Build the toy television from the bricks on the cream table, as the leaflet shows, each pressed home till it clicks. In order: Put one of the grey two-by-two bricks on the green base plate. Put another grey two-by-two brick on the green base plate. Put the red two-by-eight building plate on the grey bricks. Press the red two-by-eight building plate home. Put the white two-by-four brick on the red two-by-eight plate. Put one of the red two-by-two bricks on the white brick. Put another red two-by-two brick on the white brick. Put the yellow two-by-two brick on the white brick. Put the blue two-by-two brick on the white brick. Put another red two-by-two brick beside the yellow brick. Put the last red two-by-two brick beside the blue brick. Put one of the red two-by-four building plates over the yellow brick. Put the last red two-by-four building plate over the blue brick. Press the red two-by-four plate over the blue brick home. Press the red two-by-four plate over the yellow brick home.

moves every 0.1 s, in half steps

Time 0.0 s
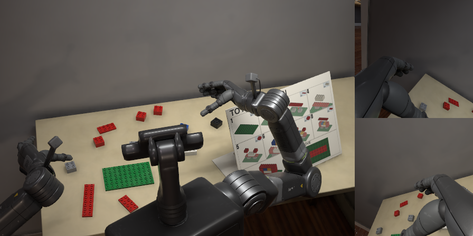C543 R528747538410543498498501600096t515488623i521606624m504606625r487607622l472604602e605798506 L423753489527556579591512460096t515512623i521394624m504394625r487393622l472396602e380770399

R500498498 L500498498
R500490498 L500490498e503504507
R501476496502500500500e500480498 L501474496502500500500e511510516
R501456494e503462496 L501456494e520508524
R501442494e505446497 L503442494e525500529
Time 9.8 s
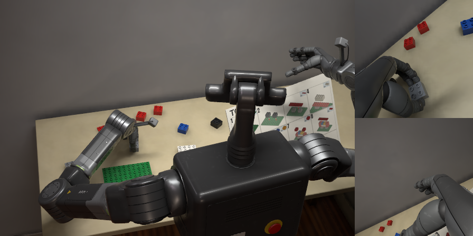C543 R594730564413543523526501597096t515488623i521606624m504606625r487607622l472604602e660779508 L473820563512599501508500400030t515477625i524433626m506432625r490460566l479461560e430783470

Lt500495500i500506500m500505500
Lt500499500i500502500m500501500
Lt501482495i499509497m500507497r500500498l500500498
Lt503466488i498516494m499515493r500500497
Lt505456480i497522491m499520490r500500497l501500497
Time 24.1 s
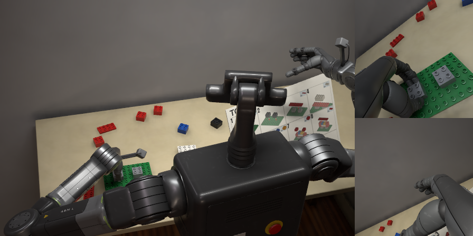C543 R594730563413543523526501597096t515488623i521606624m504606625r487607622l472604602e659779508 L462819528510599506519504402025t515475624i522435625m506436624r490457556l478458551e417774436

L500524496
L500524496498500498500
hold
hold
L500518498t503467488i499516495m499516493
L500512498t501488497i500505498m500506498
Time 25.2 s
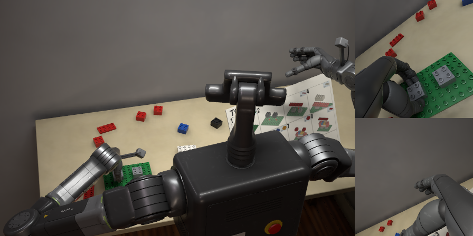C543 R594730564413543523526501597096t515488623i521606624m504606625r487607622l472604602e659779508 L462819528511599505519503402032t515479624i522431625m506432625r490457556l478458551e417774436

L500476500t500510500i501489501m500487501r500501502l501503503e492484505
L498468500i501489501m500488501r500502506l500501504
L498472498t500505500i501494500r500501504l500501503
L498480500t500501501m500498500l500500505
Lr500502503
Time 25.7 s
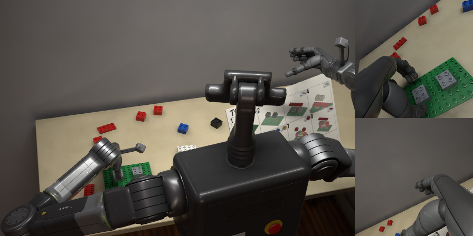C543 R594730564413543523526501597096t515488623i521606624m504606625r487607622l472604602e659779508 L462813528511599505519503402053t515488624i524420625m507420625r490459561l478461557e416771437

Lr500502503l501500504
Lt500499500r500501503
hold
Lt500501500i500498501m500501500
Lt500506501i498492502m499511495
Lt500515501i495483501m498526481r500500501
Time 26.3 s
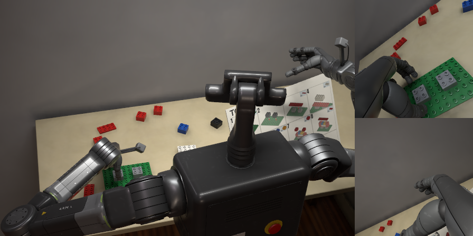C543 R594730564413543523526501597096t515488623i521606624m504606625r487607622l472604602e659779508 L462813528511599505519503402055t515491625i522414627m506428622r490461565l479461560e416771437

Lt500520499i494480498m499532462r500499501
Lt500518498i494485497m501521459
Lm501509472
Li498497499
Lm500501496
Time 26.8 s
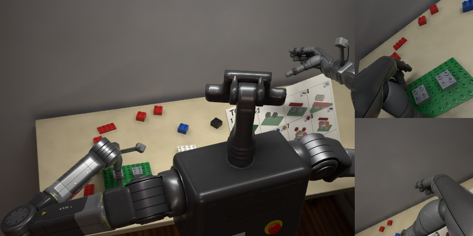C543 R594730564413543523526501597096t515488623i521606624m504606625r487607622l472604602e659779508 L462813528511599505519503402071t515512623i515394624m506457575r490460566l479461560e416771437

hold
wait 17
L489486493500494500500t500489502i500505502
L477474486500488500500t500484501i500511502
L468466479498476502500t500484496i500511501
L468470475496466502500t500488490i500512496
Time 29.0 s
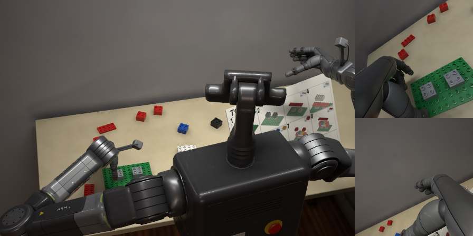C543 R594730564413543523526501597096t515488623i521606624m504606625r487607622l472604602e659779508 L458809525510599506529502404048t515494622i515407625m506456575r490460566l479461560e415768435

L470476475496460502500t501488484i500510491
L472480474496458500500t501490487i500512484
L474486476496458500500t500495492i501511486
L474488476496460502500t500497497i500503492
L474490476496460502500t500498499i500503498
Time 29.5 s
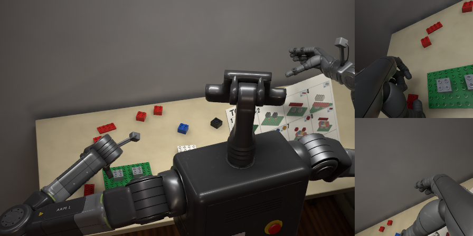C543 R594730564413543523526501597096t515488623i521606624m504606625r487607622l472604602e659779508 L451805519507600506560501420028t516482606i516423608m506456575r490460566l479461560e414767434

L474490476496460502500t500495499i500502499m500500499
L474492476496460502500t500499500i500502500m501500500
L476496476496460500500t500498500i500503499m500500499
L478498474496460500500t500502500i500501500m500500501
L478500474494460503500t500501500
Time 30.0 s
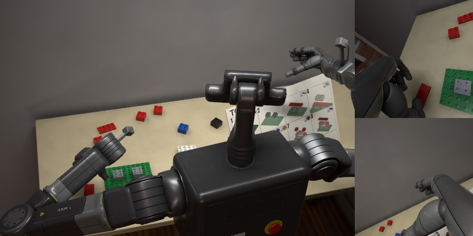C543 R594730564413543523526501597096t515488623i521606624m504606625r487607622l472604602e659779508 L446804513504600505583499444024t516480606i516426607m506456574r490460566l479461560e415769436

L476502474494460503500i500499500
L476504474496458502500i500499500
L478506474496458500500m500500499e501504510
L480510474496460500500e493480511
L480516474494460503500e481452516
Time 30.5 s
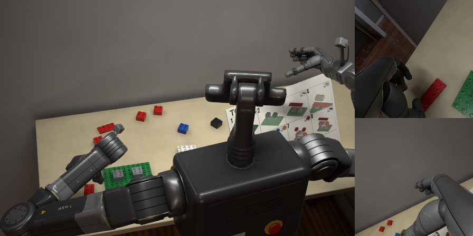C543 R594730564413543523526501597096t515488623i521606624m504606625r487607622l472604602e659779508 L440805507502600503597499476025t516481606i516425607m506456574r490460566l479461560e415770438

L482522474494460503500e480440520
L490530479496460500500e485442532
L501536484496462500500e490454541
L510538495496470502500e496474549
L514534503498480502500e504492548
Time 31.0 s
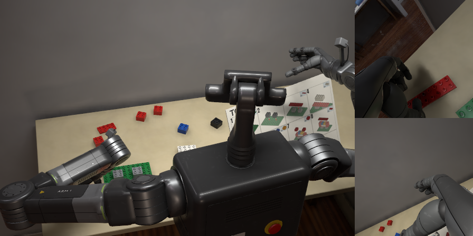C543 R594730564413543523526501597096t515488623i521606624m504606625r487607622l472604602e659780508 L440813503500600500600500505025t516481606i516425607m506456574r490460566l479461560e412758446

L513520507498490500500
L506508503
hold
hold
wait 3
L502500500
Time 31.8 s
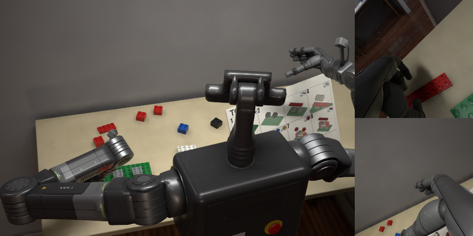C543 R594730564413543523526501597096t515488623i521606624m504606625r487607622l472604602e659779508 L441815503500600500600500508025t516481606i516425607m506456574r490460566l479461560e413759450

hold
hold
hold
L498516500
L498532500
L498546500
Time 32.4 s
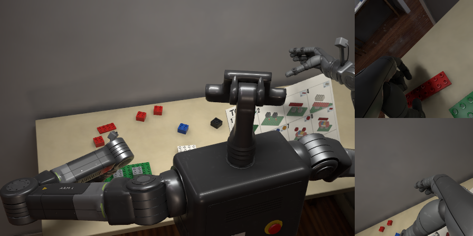C543 R594730564413543523526501597096t515488623i521606624m504606625r487607622l472604602e659779508 L441818503500600500600500508025t516481606i516425607m506456574r490460566l479461560e413760450

L498546500
L498542500
L498530500
L498516500
hold
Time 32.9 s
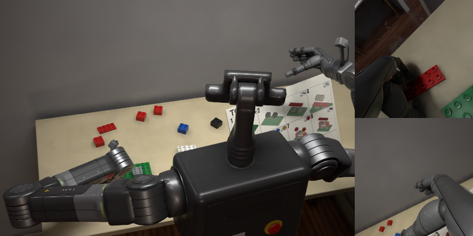C543 R594730564413543523526501597096t515488623i521606624m504606625r487607622l472604602e659779508 L441827504500600500600500508025t516481606i516425607m506456574r490460566l479461560e414763450

L500502500
Li500499501
hold
Lt501496500i501504501
hold
Li500504501
Li500504501
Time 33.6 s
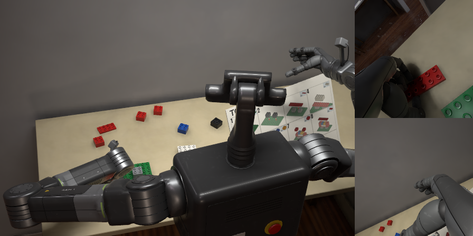C543 R594730564413543523526501597096t515488623i521606624m504606625r487607622l472604602e659779508 L441827504500600500600500508020t517477606i517429607m506456574r490460566l479461560e414763450

Li500504501
Lt500497501i500504501
Li500504500
Lt500500499i500501500
Lt500498499i500503499m500500499r500500499l500500499
Lt500495498i501505498m500500497r500500497l500500497
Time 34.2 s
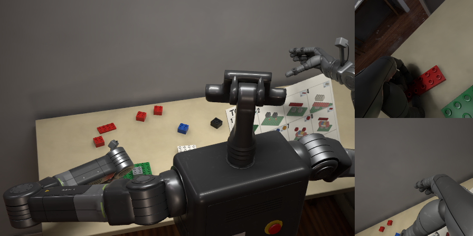C543 R594730564413543523526501597096t515488623i521606624m504606625r487607622l472604602e659780508 L441827504500600500600500508016t517476606i517433607m506457573r490460565l479461559e414763450

Lt501494498i501506498m500500497
Lt501493498i501507498m500500497r500500497l501500497
Lm500500497r500500497
Lm500500497l501499498
Lm500500497r500500497l500500498
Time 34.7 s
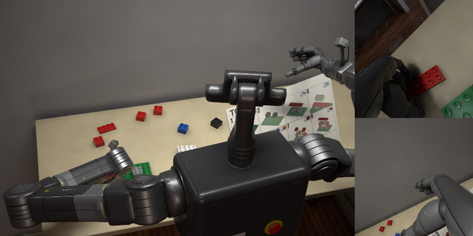C543 R594730564413543523526501597096t515488623i521606624m504606625r487607622l472604602e659779508 L441827504500600500600500508015t517475606i517432607m506456568r491460560l479460555e414763450

hold
Lm500500497r500499497l500500498
hold
Lm500500497r499499498l500499498
L500500498
L500486500500502500500m500499498r499499499l500499499
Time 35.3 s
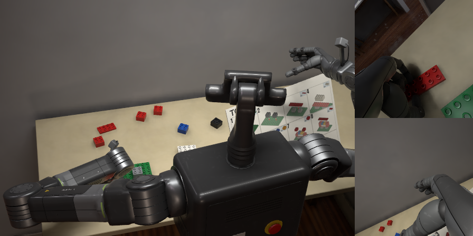C543 R594730564413543523526501597096t515488623i521606624m504606625r487607622l472604602e659779508 L441827504500600500600500508015t517475606i517432607m506456563r490459557l479459552e414763450

L502470504500506500500
L509456509502518500500
L515454513502530498500r500498499l500499499e491472495
L520458516502540498500e491470493
L520464520502544498500
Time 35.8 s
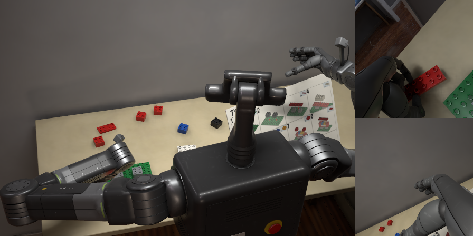C543 R594730564413543523526501597096t515488623i521606624m504606625r487607622l472604602e659779508 L444818506501600501600499490016t518475607i517432607m506455562r490457555l478458551e413759449

L522472522502544498500
L524478522502542500500
L524482524502542500500
L524484524502542498500
L524486524502544498500
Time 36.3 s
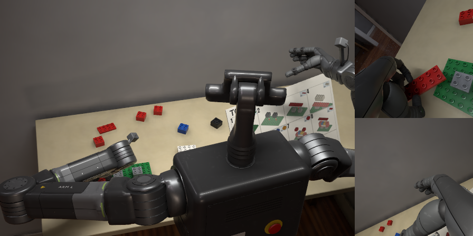C543 R594730564413543523526501597096t515488623i521606624m504606625r487607622l472604602e659780508 L449813511502600501590499456016t518475607i517432607m506455562r490457555l478458550e412756448

L524488524504542498500
L526492524504542498500
L526494524504542498500
L526494524502542498500e498488496
L526496526502544498500e498486496
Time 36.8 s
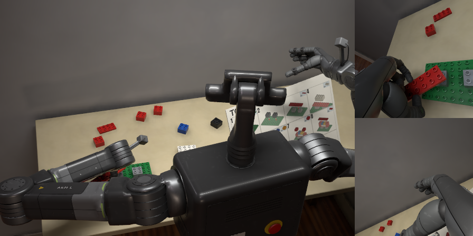C543 R594730564413543523526501597096t515488623i521606624m504606625r487607622l472604602e659779508 L456811517504600502569499427016t518475607i517432607m506455562r490457555l478458550e411754446

L526496526502542498500
L526498526504542498500
L529500527504542498500
L531502529504542500500
L535506533502540500500
